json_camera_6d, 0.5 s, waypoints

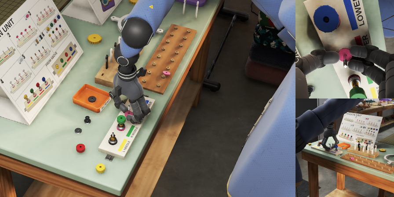R -64 53 1661, 0 71 71, 72 49 -49, 16, tips 0 -21 158, 15 18 159, -15 17 160. Base. Camera 2071, 6 -72 -69
{"arm": {"position": [-0.064, 0.053, 1.661], "rotation": [0.691, -0.509, 0.513, 0.723, 0.491, -0.487], "gripper": 0.016, "thumb": [0.000, -0.021, 0.158], "index": [0.015, 0.018, 0.159], "middle": [-0.015, 0.017, 0.160]}, "base": [0.000, 0.000, 0.000]}

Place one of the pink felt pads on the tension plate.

{"arm": {"position": [-0.064, 0.054, 1.661], "rotation": [0.691, -0.514, 0.508, 0.723, 0.488, -0.490], "gripper": 0.022, "thumb": [0.000, -0.024, 0.158], "index": [0.015, 0.022, 0.160], "middle": [-0.015, 0.021, 0.160]}, "base": [0.000, 0.000, 0.000]}
